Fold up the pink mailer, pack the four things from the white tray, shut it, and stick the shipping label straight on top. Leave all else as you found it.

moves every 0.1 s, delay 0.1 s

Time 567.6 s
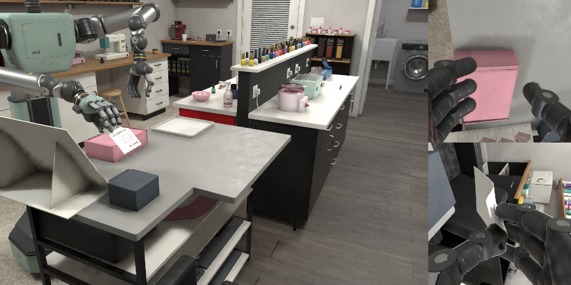C521 R419592512572531437528405486000t500496643i523506644m500509647r477503645e288559559 L417600647505596471589483458046t500533645i523469647m500469647r477469646e415513740

hold
R498499500
hold
hold
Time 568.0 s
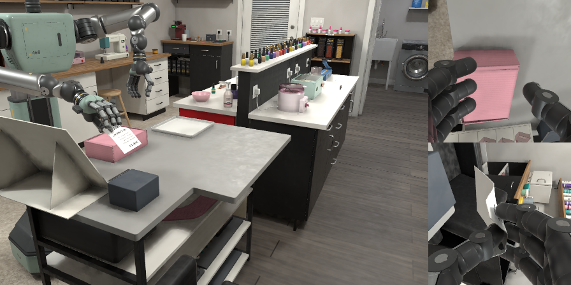C521 R419592512572530437528405486000t500496643i523506644m500509647r477503645e288559559 L417600647505596471589483458046t500533645i523469647m500469647r477469646e415513740

hold
R491501520t500505498m500489495r500500501
R483502539500500501500
R479502547501500502500e486504496
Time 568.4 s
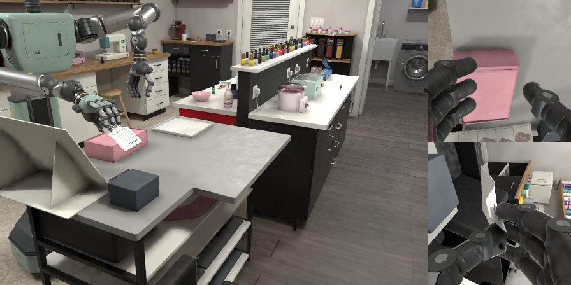C521 R414593523571531437529405486000t500496643i523506644m500509647r477503646e284560558 L417600647505596471589483458046t500533645i523469647m500469647r477469646e415513740

R480500545e489502497
R480502546501500501500e491503498
R481504545501500502500e493505499
R481503544501500502500e495505500
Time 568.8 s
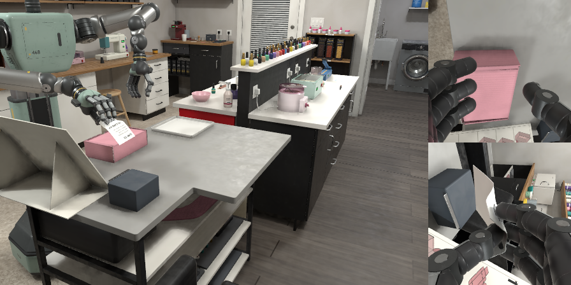C521 R406595542571534438531406485000t500496643i523506644m500509647r477503646e279561557 L417600647505596471589483458046t500533645i523469647m500469647r477469646e415513740

R481502546501500502500e497505501 L499500499
R481501546 L499504490499500500500
R481503545501500502500 L499509481498501501500
R484505544 L499512476498501501500
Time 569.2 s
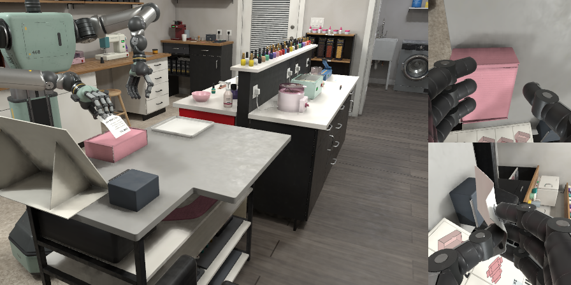C521 R399596560570536438533407484000t500496643i523506644m500509647r477503646e278563557 L417602643504595470589483457046t500533645i523469647m500469647r477469646e416514737

R488506543501500502500m500488494 L499512475498500501500
R490506542 L499512476498500501500
R490508544501499502500 L498511477497500500500
R490506543 L498510477497500500500
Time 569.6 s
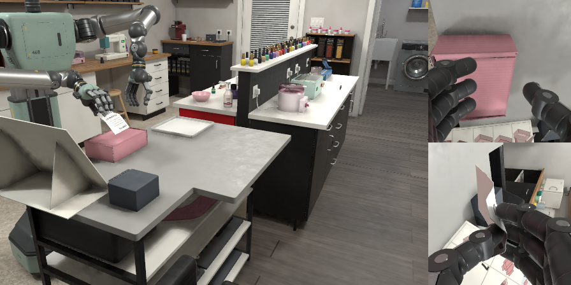C521 R395599581570539440536408483000t500496643i523506644m500509646r477503646e284563559 L417609631503594467589483458046t500533645i523469647m500469647r477469646e417517727

R490507543501500502500 L499511477498501501500
R491508541 L499511475498501501500e500506477
R492511537501500502500 L499511476497500501500e499506477
R494514531 L498511476497500501500
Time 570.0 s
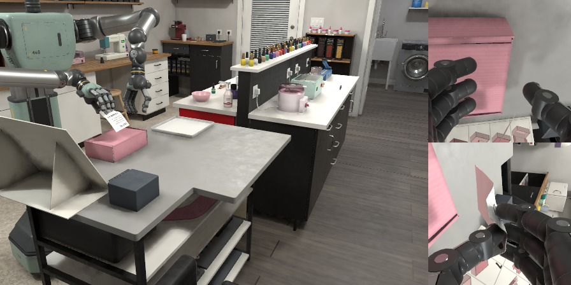C521 R392604598569541440538409482000t500496643i523506644m500509646r477503646e294564564 L417614620500593464589483458046t500533645i523469647m500469647r477469646e418520718

R496516525 L499511478
R498511515 L499506486
L499501495499500500500
hold
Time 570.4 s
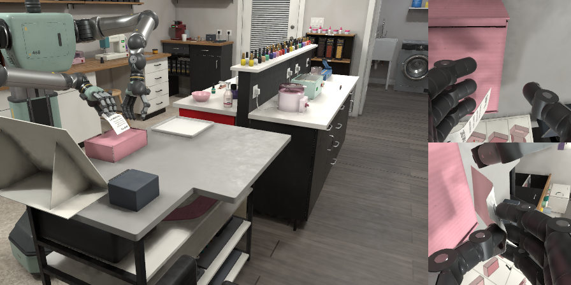C521 R391608603569541440538409482000t500496643i523506644m500509646r477503646e300564567 L417616615500593463589483458046t500533645i523469647m500469647r477469646e417522712

L498499502
R499501500
R500509500
R501517500
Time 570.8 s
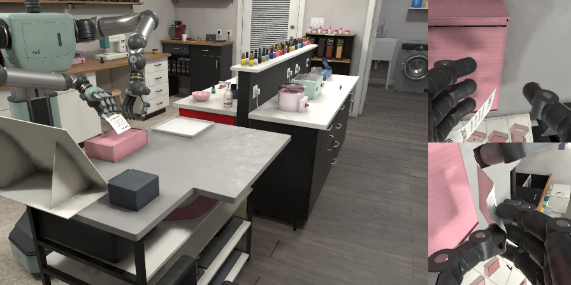C521 R392610603569541440538409482000t500496643i523506644m500509646r477503646e300564567 L417616615500593462589483458046t500533645i523469647m500469647r477469646e417522713

R500518501
R498515501
R496512502
R495511502
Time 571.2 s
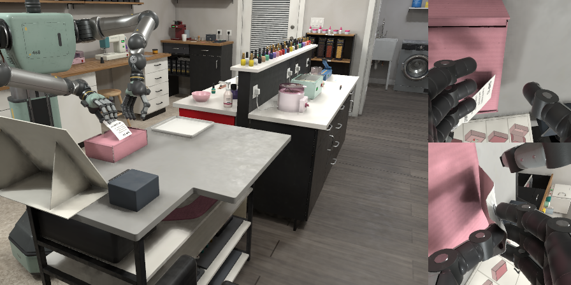C521 R391616603569541440538409482000t500496643i523506644m500509646r477503646e303563568 L417616615500593462589483458046t500533645i523469647m500469647r477469646e417522713

R494510502
R494509502t500504498 L499499500
R496505502
hold
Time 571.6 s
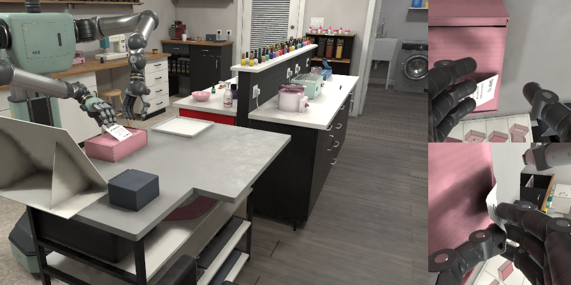C521 R390620604569541440538409482000t500496643i523506644m500509646r477503646e305562569 L417616615500593462589483458046t500533645i523469647m500469647r477469646e417522713

hold
R499499500
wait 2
R499500500
hold
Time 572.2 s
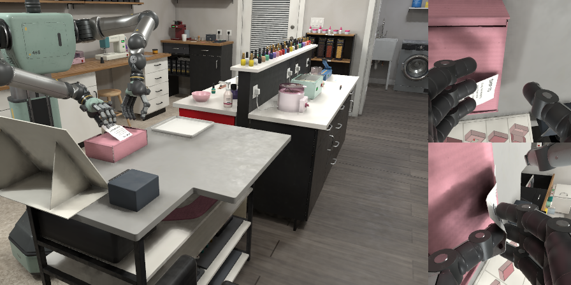C521 R390620604569541440538409482000t500495643i523506644m500509646r477503646e305562569 L417616615500593462589483458046t500533645i523469647m500469647r477469646e417522713

hold
hold
R499499501 L495502489507499498500t500496500i500503500m500503500r500503501
R498499502500499500500 L492504477515498496500t500493500i500507500m500507500r500506501
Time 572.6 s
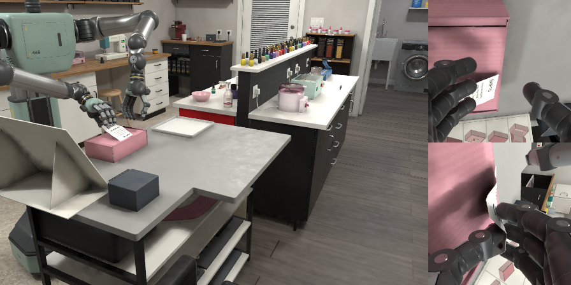C521 R390620604569541440538409482000t500495643i523506644m500509646r477503646e305562569 L417617614501594466589484458045t500532645i523469647m500470647r477469646e416522708

R497500500500498500500 L489505471518498495500t500490500i500510500m500510500r500510500
R496500500 L489505472517497495500t500488500i500512500m500512500r500511500
R497499502500499500500 L488506474514498496500t500487500i500512500m500512500r500512500
R498499503500499500500 L488507477511498497500t500488500i500511500m500511500r500512500
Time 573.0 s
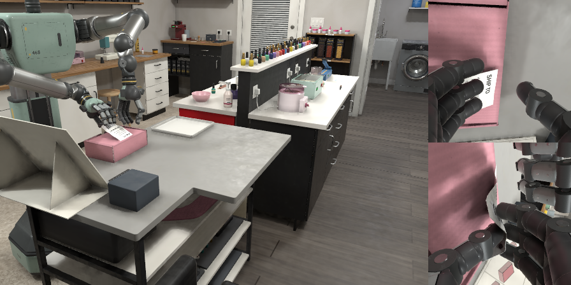C521 R389621604570541442539409482000t500495643i523506644m500509646r477503646e305561569 L413620604507599487589488457025t500523645i523480647m500480647r477479647e404520680

R499499502500499500500 L489511481507499498500t500494498i500503499m500503499r500504499
L490514484t500499500i500501500m500501500r500501500
L493516491500500499500t500498500i500502500m500502500r500502500
R501500501 L496516498t500494498i500503499m500503499r500504499
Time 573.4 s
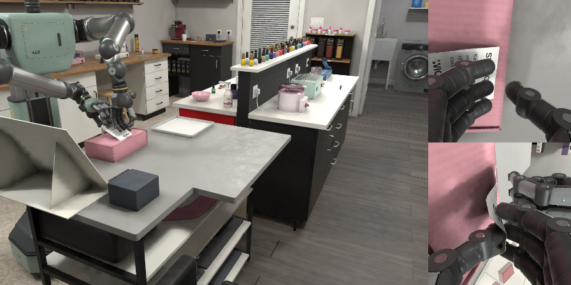C521 R389620605571541442539410483000t500495643i523506644m500509646r477503646e305560569 L409625596509600496590490457012t500515644i523486646m500486646r477485647e395526667

R502500501 L498515501t500487495i500507498m500507498r500508498
L499514502t500499500i500501500m500501500r500502500
R500500500 L499512502t500498500i500501500m500501500r500501500
L499513502t500505503i500497502m500497502r500497502
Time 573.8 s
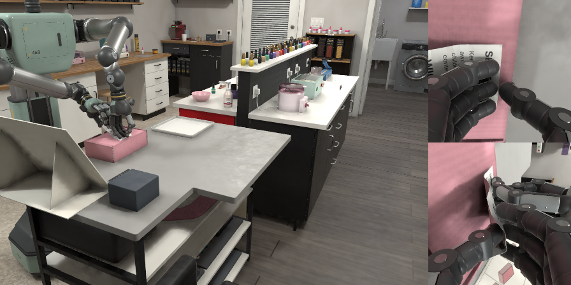C521 R390621604570541442539410483000t500495644i523506644m500508646r477503646e305561569 L408631595510599496590489457000t500509643i523492644m500492644r477492645e395529667

L500514502r500495503
Li500494504m500494504r500493504
R500499500 Lt500503501i500493504m500493504r500492504
Lt500504502i500492505m500492505r500491505
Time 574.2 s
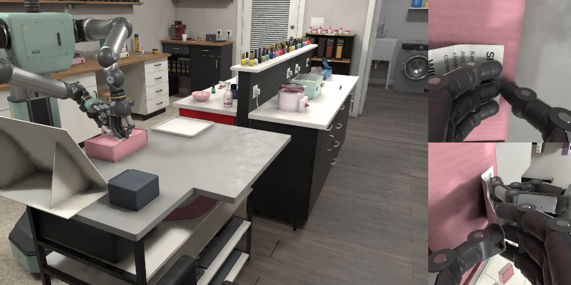C521 R390621605571541442539410483000t500493644i523506644m500507646r477503646e305561569 L408631595510599495590489457000t500510644i523493644m500493644r477494644e395529666

Rt500505498m500493497 Li500491505m500491505r500490505
Rt500502499m500498499 Lt500505502i500491505m500491505r500489505
Rt500500499m500501500r500501500 Lt500502500i500491505m500490505
Rt500499500i500501500 Lt500500499i500490505m500490505r500489505
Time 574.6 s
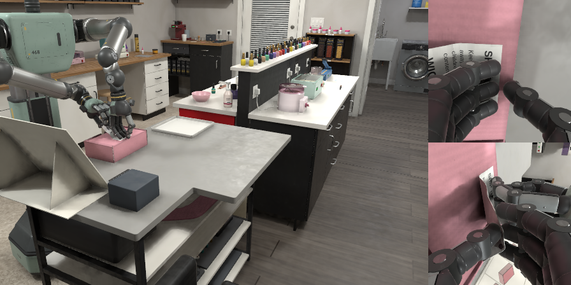C521 R390621604571541442539410483000t500492645i523506644m500507646r477503646e305561569 L408631595510599495590489457005t500514646i523491645m500492645r477492645e395529666

Ri500502500m500502500r500502500 L499514502t500499499i500490505m500490505r500488504
Rt500500499m500502500r500502500 L499514502i500490505m500489505
Rt500499499i500504500m500504500r500504500 Li500489505r500488504
Rt500493499i500508501m500507500r500509500 Lm500489504r500488504
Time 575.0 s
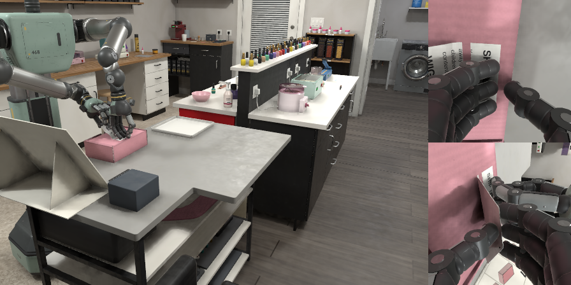C521 R390621605571541442539409483002t500490645i523507644m500509646r477505646e305561569 L408631595510599496590489457005t500513645i523491646m500491646r477490646e395529666

Rt500489499i500512502m500510501r500513501 Lm500489504r500488504
Rt500485499i500514502m500511501r500513501 Li500489504m500488504
Rt500486499i500509501 Li500488504r500488504
Rt500489499m500503500r500505500
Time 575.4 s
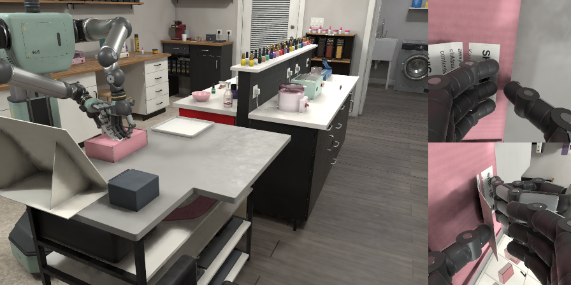C521 R389621605571541442539409483023t500479644i523520646m500519647r477517647e305561569 L409630595510599496590489457006t500513645i523490646m500490646r477490646e395529666

Rt500493499i500501500 Lr500488504
Rt500496500i500499500 Lm500488504r500488504
Rt500499500
Rt500501501 Li500488504
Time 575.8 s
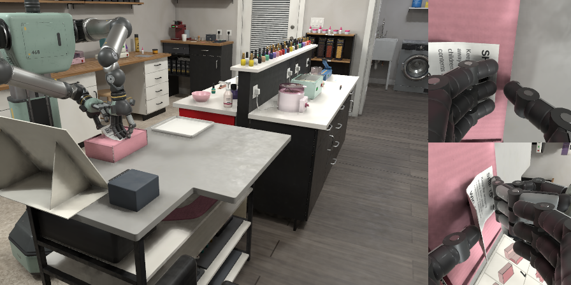C521 R389621605571541442539409483033t500471644i523522646m500521646r477521647e305561569 L409630595510599495590489457007t500513645i523489646m500489646r477489646e395529666

R499498501t500503501e502497500 Lr500488504
R496495502t500504501 Li500488504
R492494504t500504501 Li500488504
R488494505t500505500 Li500488505m500488505
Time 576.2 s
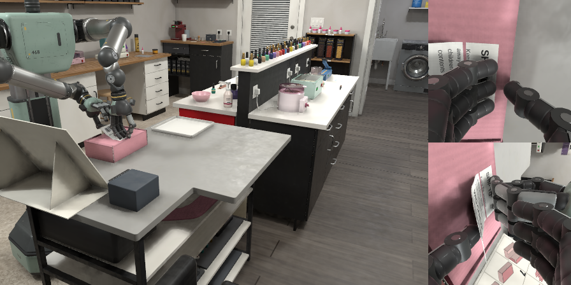C521 R389619605571541442539409483033t500471645i523521646m500521646r477521647e305559569 L409630595510599495590489457007t500513645i523489646m500489646r477489646e395529666

R482491506t500507499
R476487506t500508498
R473484502t500508498 Li500492503
R475482493500499501500t500506499 Lm500492503r500493503
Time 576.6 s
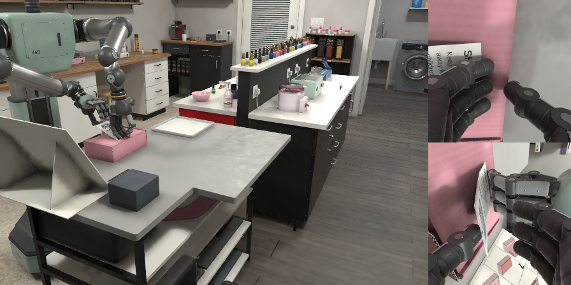C521 R379614607571541443538409483026t500477645i523521646m500521646r477521647e303555566 L408630595510599495590489457010t500513645i523486648m500486648r477485648e395529666

R480483480500497501500 Li500493503m500492503r500494503
R485484468500495500500 Lm500493503
R488485462500493500500t500501500 Li500494503m500493502r500495502
R488485460500493500500t500499500 Lm500493502r500495502
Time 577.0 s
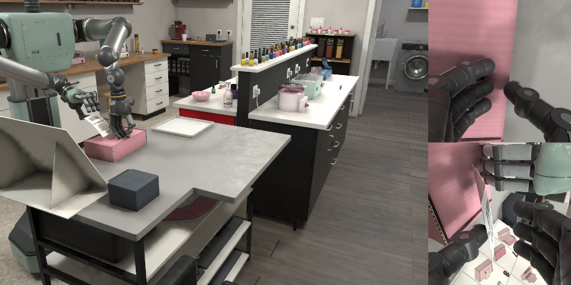C521 R372608597574541447540409485023t500481644i523521646m500521646r477521647e290540557 L408630595509599495590490457009t500513645i523487648m500487648r477486648e395529666

R490488469500495500500 Lm500493502r500496502
R494492480500496501500t500498500 Li500494502m500493502
R497496486t500498500 Lm500494502r500496502
R497498489501498501500t500498500e489492498 Lr500496502
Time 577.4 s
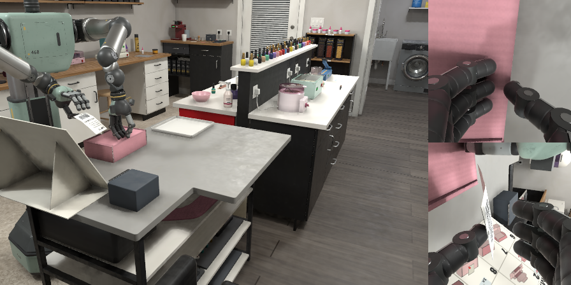C521 R368603586578541453541409489024t500479644i523521646m500521646r477521647e284521556 L408630595509599496590490457008t500513645i523488647m500488647r477487647e395529666

R497497488t500498501e479508492 Li500494503
R496494486500498500500t500498501e471515490 Lr500496503
R497495489499498499500t500498501e478512493 Lr500496503
R499497495e491505498 Lr500496503
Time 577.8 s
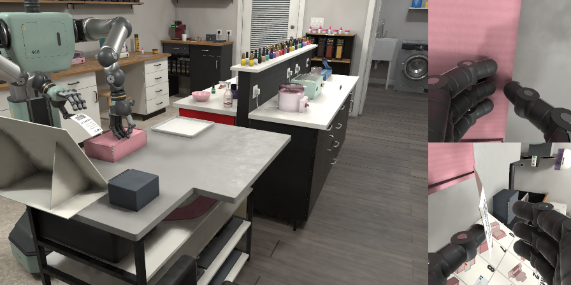C521 R366601580579542455541410489026t500477645i523521646m500521646r477521647e274525552 L408631595510599496590490457007t500513645i523489646m500489646r477488646e395529666

R502499499e498501500
Re501498500
Li500492504
Li500491504
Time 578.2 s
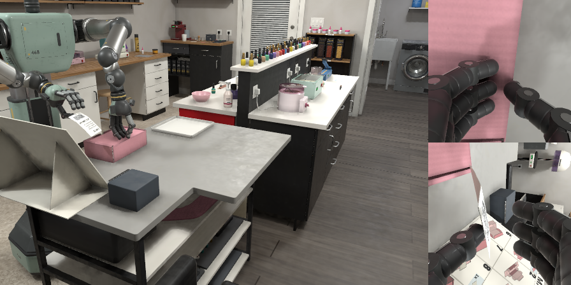C521 R366600579580541455541409490027t500477645i523521646m500521646r477521647e274525552 L408631595509599495590489457006t500513645i523490646m500490646r477489646e395529666

Lm500491504
Rt500500499
R502501501 Li500490504m500490504
Lr500494503
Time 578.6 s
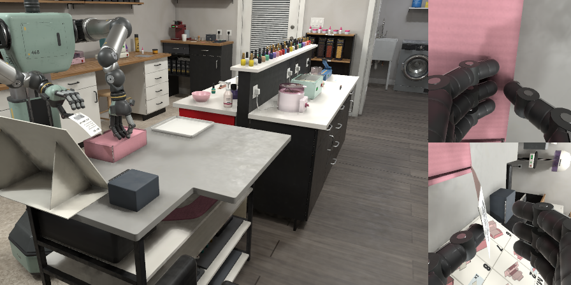C521 R366600579580541455541409490027t500477645i523521646m500521646r477521647e274525552 L408631595510599495590489457006t500513645i523490646m500490646r477490646e395529666

Li500489504
R501501500 Lm500489504r500493503
hold
Li500488504
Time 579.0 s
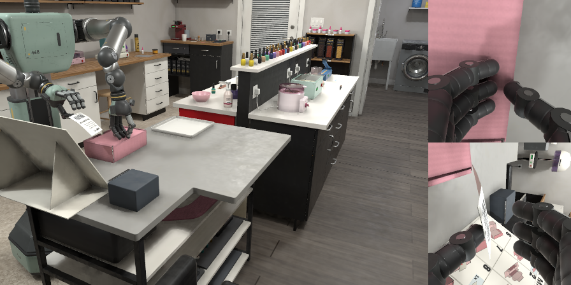C521 R367601579580541455541409490027t500477645i523521646m500521646r477521647e274526552 L408631595510599495590489457006t500513645i523490646m500490646r477489646e395529666

Lm500489504
Lm500488504
R501501502t500499500r500498499 L499514503
R507504511500502501500i500496500m500496500r500495499 L499508503i500488504
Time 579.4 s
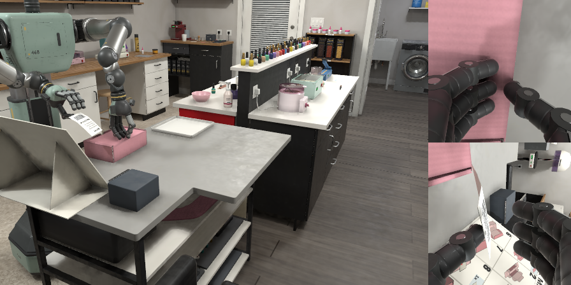C521 R367601580580541455541409490027t500477645i523521646m500521646r477521647e274526552 L408631595510599495590489457006t500513645i523490646m500489646r477489646e395529666

R515509523500504501500m500495500r500495500 L499501503
R520512530500505501500i500496500 L498493504i500488504r500494503
R520511533500505501500i500499500m500499500r500500501 L498485506500499501500i500491503
R518510532500505501500t500503500r500500499 L499477507i500499500m500500499r500502499
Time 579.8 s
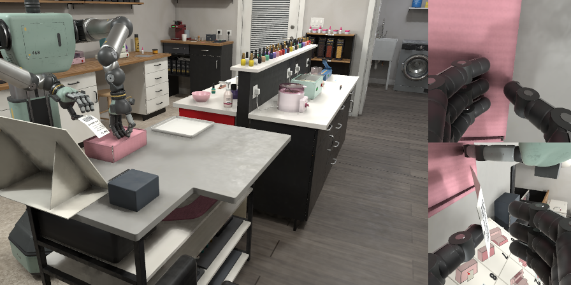C521 R375606590575543450542410486023t500476645i523517646m500517646r477516647e285542555 L408628596509600496590490457017t500513645i523479650m500479650r477483649e396527668

R518510531500504501500t500504499m500500499r500500499 L498473507500499501500i500508497m500508497r500505497e500482503
R519511528500504501500t500505499i500499499m500499499r500499499 L499474506501499502500i500510496m500509497
R519510523500504500500i500499500r500499500 L500476505501499502500m500507498
R517511518500503500500i500499500m500499500 L500484504
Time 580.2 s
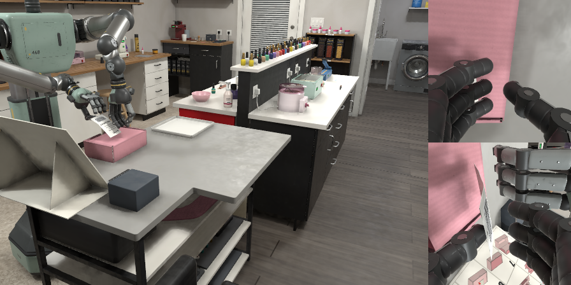C521 R384611602571544445542411483019t500480644i523517646m500516646r477516646e298554563 L408616598507600497591492459008t500513645i523487647m500487647r477488647e397519670

R514513513500502500500i500499500r500499500 Lr500501500
R509515507t500501500m500499500r500499500 Li500501500
R505516503t500501500i500499500m500499500r500499500 L499500501500499500500
R500516502t500501500m500499500r500499500
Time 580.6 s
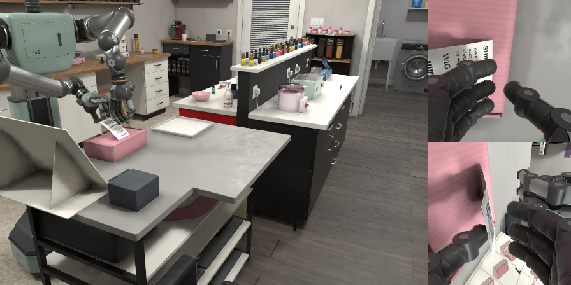C521 R388618605570544444542411483017t500481644i523516646m500515646r477515646e304559568 L408615598507600497591493459008t500513645i523488647m500488647r477488647e397518671

R497513502t500501500i500499500m500499500r500499500 L499499501
R496511502t500501500i500499500m500499500 L499499501
R496511502r500499500
R497508502t500501500i500499500m500499500
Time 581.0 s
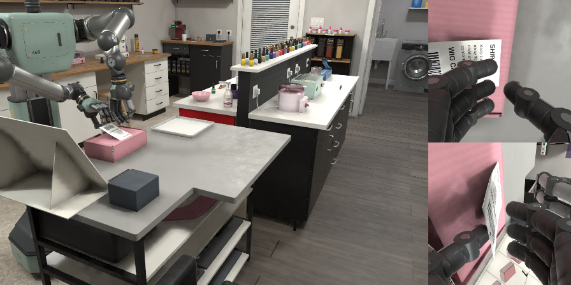C521 R387623605570544444542411483015t500482644i523515646m500514646r477514646e306558569 L408615598507600497591493460008t500513645i523489647m500488647r477488647e397518671

Rr500499500
Rt500501500i500499500
Rm500499500r500499500
Rt500501500i500499500
